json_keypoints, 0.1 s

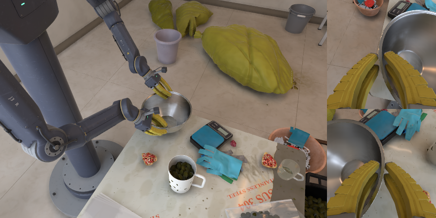R 469 33 118, 71 16 -69, 4 -98 -19, 11. L 469 276 119, 71 -15 -69, -3 -98 18, 11. Camera 547 -622 979, -8 67 -73, 99 12 0
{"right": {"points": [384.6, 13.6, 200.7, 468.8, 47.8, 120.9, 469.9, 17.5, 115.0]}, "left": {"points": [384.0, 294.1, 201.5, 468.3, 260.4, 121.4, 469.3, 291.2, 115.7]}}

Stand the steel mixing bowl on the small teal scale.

{"right": {"points": [409.0, 5.9, 231.5, 493.5, 35.5, 151.0, 494.3, 15.9, 147.1]}, "left": {"points": [409.3, 282.9, 232.1, 493.7, 253.3, 151.4, 494.5, 273.4, 147.4]}}
